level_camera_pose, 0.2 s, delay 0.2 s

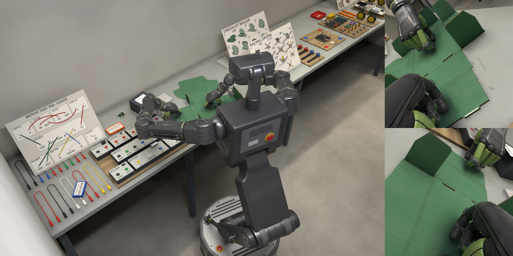R 82 1365 1575, 0 100 -1, -98 0 -21, 11, tips 17 28 106, 18 65 106, 7 43 74, -10 40 66, -21 38 59. L -152 1365 1493, 12 99 4, -92 13 -38, 12, tips 17 -28 106, 18 -66 108, 6 -44 74, -9 -40 66, -21 -39 59. Base. Camera 2212, -2 69 72, 100 3 0
R520841644500600499402500479011t500500500i500500500m500500500r500500500l500500500 L462841623512599504408513462012t500500500i500500500m500500500r500500500l500500500 B500500500

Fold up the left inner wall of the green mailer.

R521846643501600499402501479011i499501502m500500499r500501499l501500499 L464841624512599504408513462011r500500499
